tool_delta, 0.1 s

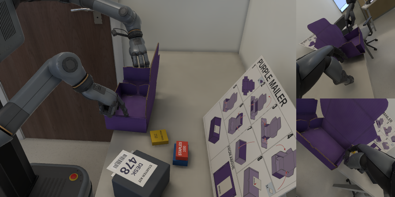R -149 535 638, -7 100 1, 100 7 -2, 0, tips 35 78 95, 30 110 121, 6 40 65, -13 37 59. L -59 544 963, 5 98 -20, -26 20 94, 60, tips 17 -9 124, 27 -85 125, 6 -85 125, -16 -85 121. Base. Camera 1394, -1 59 81, 100 2 0

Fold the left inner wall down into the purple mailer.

R498501511506499500500t500500499i500498501m500500500r500500500 L501480506504503508499t500500500i500500500r500500500 B500500500
